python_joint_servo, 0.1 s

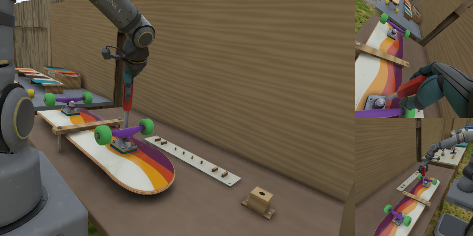R joints -57 -7 -43 118 30 44 -63, 407 155 237, -1 -1 -100, 53 85 -2, 38, tips 12 14 105, 18 65 106, 3 65 105. Torso joints 586. Base. Camera 33 -398 377, 72 64 -28, 68 -72 14
arm.servo_j([-0.989, -0.116, -0.753, 2.067, 0.520, 0.769, -1.093])
arm.gripper.move(0.038)
arm.move_thumb(0.012, 0.014, 0.105)
arm.move_index(0.018, 0.065, 0.106)
arm.move_middle(0.003, 0.065, 0.105)
torso.move(0.586)
base.move(0.000, 0.000, 0.000)

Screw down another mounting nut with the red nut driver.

arm.servo_j([-0.927, 0.173, -0.863, 1.847, 0.825, 1.259, -1.799])
arm.gripper.move(0.039)
